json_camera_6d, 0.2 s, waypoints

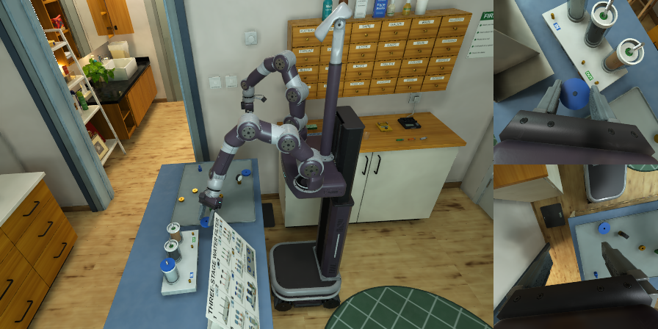R 19 -264 1734, 6 81 59, 2 59 -81, 94. L -186 253 1327, -26 95 17, -80 -31 51, 53. Base. Camera 1111, -6 -81 -59
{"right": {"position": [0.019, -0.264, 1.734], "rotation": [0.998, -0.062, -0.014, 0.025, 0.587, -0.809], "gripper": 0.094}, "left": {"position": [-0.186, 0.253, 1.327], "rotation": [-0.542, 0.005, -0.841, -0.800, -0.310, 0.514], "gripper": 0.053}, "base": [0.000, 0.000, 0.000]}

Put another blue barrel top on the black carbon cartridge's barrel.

{"right": {"position": [0.019, -0.264, 1.733], "rotation": [0.998, -0.062, -0.015, 0.025, 0.588, -0.808], "gripper": 0.094}, "left": {"position": [-0.226, 0.259, 1.290], "rotation": [-0.571, -0.017, -0.821, -0.768, -0.342, 0.541], "gripper": 0.047}, "base": [0.000, 0.000, 0.000]}
